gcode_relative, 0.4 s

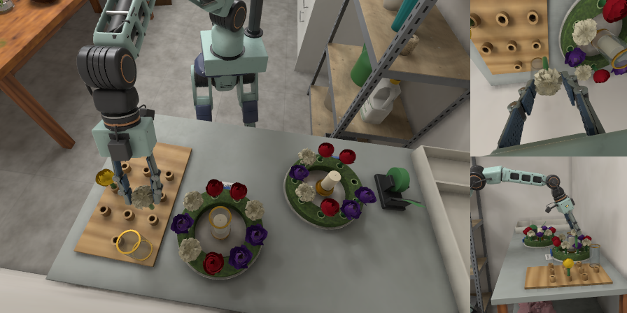R 695 -294 207, 42 -5 -91, 11 99 0, 52. Base. Camera 930 -136 716, -52 12 -85, 16 99 4

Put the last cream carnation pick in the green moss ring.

G91 G1 X-1.7 Y51.9 Z32.5 A0.3 B0.1 C1.0 S50.5
